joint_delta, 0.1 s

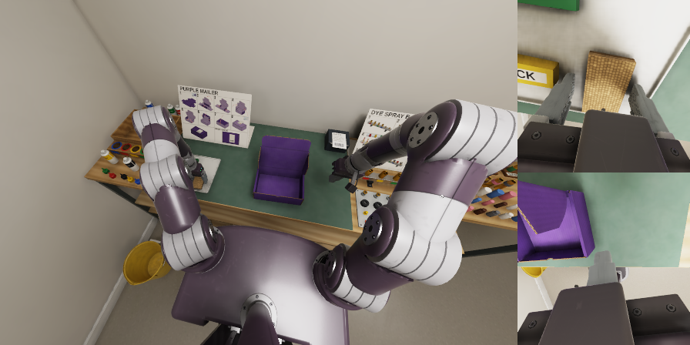R joints 12 16 21 113 30 27 -41, 417 -212 1066, 14 20 -97, 5 -98 -20, 0. L joints 34 60 9 93 -1 19 -29, 398 417 875, -3 -1 -100, 6 -100 1, 76. Torso joints 819. Base. Camera 12 15 1680, 52 10 -85, 19 -98 0

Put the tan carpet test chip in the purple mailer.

R500500500501500499500500 L500508504496499489501500 B500500500
